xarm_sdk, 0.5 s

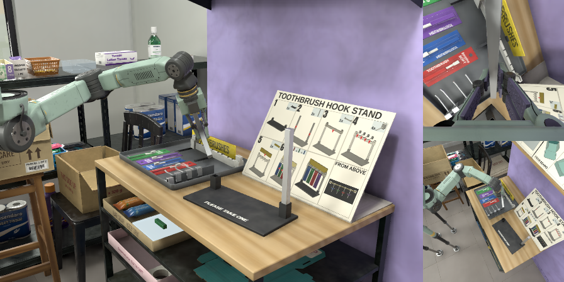R 804 -54 970, 35 11 -93, 90 -32 30, 15. Base. Camera 221 -1261 1350, 44 85 -29, 89 -46 0
arm.set_servo_cartesian([804.1, -53.5, 969.6, 162.3, -12.2, 74.2])
arm.set_gripper_position(109)
base.move(0.0, 0.0, 0.0)

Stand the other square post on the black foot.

arm.set_servo_cartesian([788.4, -108.3, 990.9, 159.0, -30.2, 63.1])
arm.set_gripper_position(0)
